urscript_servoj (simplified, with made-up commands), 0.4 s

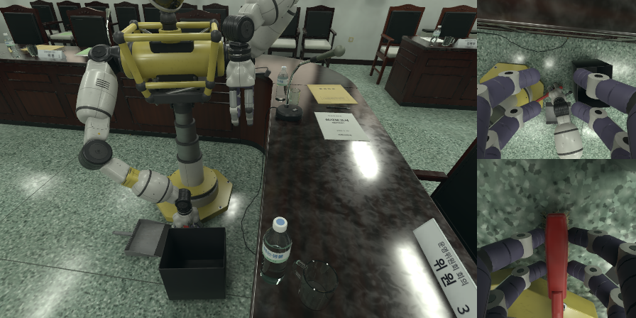R joints 58 4 -126 76 -115 51 -19, 401 -18 62, -10 -3 -99, 33 -94 -1, 30, tips 29 -27 234, 29 28 233, -29 28 234, -29 -27 234. L joints -16 147 34 130 -47 64 46, 460 309 883, 1 7 -100, 98 -18 0, 50, tips 30 38 235, 29 -38 234, -29 -38 235, -29 38 235. Torso joints 398. Camera 1411 183 1359, -80 9 -59, 11 99 1
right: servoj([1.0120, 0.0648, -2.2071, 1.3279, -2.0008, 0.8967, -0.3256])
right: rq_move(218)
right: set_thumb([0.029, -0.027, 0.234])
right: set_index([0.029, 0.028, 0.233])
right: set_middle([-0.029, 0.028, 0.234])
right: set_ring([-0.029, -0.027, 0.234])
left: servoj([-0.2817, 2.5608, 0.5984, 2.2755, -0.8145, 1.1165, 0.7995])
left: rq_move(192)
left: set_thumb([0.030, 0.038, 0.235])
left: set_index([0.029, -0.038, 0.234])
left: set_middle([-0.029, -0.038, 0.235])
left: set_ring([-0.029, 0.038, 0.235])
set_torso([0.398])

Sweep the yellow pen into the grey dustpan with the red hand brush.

right: servoj([1.0118, 0.1666, -2.2018, 1.4146, -2.0735, 0.8856, -0.1644])
right: rq_move(236)
right: set_thumb([0.029, -0.010, 0.227])
right: set_index([0.029, 0.002, 0.224])
right: set_middle([-0.029, 0.002, 0.223])
right: set_ring([-0.029, -0.001, 0.223])
left: servoj([-0.2821, 2.5626, 0.5987, 2.2750, -0.8143, 1.1173, 0.7998])
left: set_ring([-0.029, 0.039, 0.234])
